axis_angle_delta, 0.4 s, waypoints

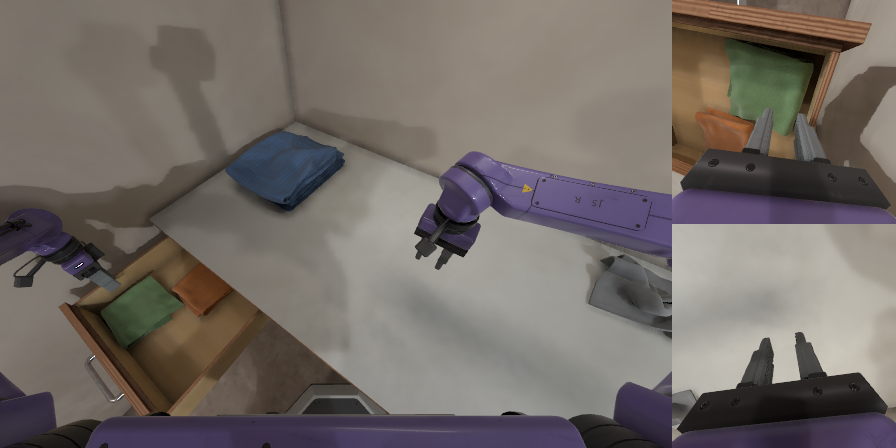R 403 -202 962, 0 0 -100, 56 83 0, 33. L 428 622 785, -14 -20 -97, 56 79 -25, 32. Base. Head 0 52. Camera 126 1 1425, 62 0 -78, 0 -100 0

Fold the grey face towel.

right position: 0.0 0.0 0.0; rotation: 0.98 -0.01 0.22 0.1
left position: -2.0 -10.3 11.6; rotation: 0.78 -0.59 -0.20 11.2
base: 0.0 0.0 0.0
head: 0.1 0.0
